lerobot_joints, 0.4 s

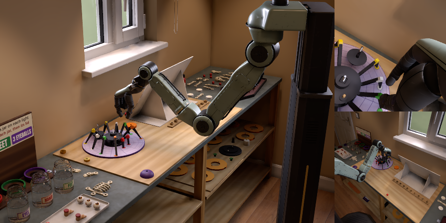R joints 17 27 105 -6 -96 12, 673 -187 131, 2 4 -100, 85 -52 -1, 8, tips 19 37 148, 21 76 150, 8 52 90, -13 49 79. Torso joints 548. Base. Camera 281 1857 979, 9 -92 -37, -100 -10 1
{"j1.pos": 17.4, "j2.pos": 27.1, "j3.pos": 105.3, "j4.pos": -6.4, "j5.pos": -96.1, "j6.pos": 12.0, "grip.pos": 7, "thumb_x.pos": 19.2, "thumb_y.pos": 37.0, "thumb_z.pos": 148.0, "index_x.pos": 21.0, "index_y.pos": 76.0, "index_z.pos": 149.9, "middle_x.pos": 8.3, "middle_y.pos": 52.1, "middle_z.pos": 89.9, "ring_x.pos": -13.3, "ring_y.pos": 48.6, "ring_z.pos": 79.3, "t1.pos": 548.3, "forward.pos": 0.0, "left.pos": 0.0, "turn_left.pos": 0.0}

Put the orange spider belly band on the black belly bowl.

{"j1.pos": 18.6, "j2.pos": 27.0, "j3.pos": 103.8, "j4.pos": -3.5, "j5.pos": -94.2, "j6.pos": 4.9, "grip.pos": 7, "thumb_x.pos": 19.2, "thumb_y.pos": 36.8, "thumb_z.pos": 148.1, "index_x.pos": 20.7, "index_y.pos": 75.3, "index_z.pos": 149.9, "middle_x.pos": 8.2, "middle_y.pos": 52.0, "middle_z.pos": 89.9, "ring_x.pos": -13.3, "ring_y.pos": 48.6, "ring_z.pos": 79.3, "t1.pos": 548.4, "forward.pos": 0.0, "left.pos": 0.0, "turn_left.pos": 0.0}
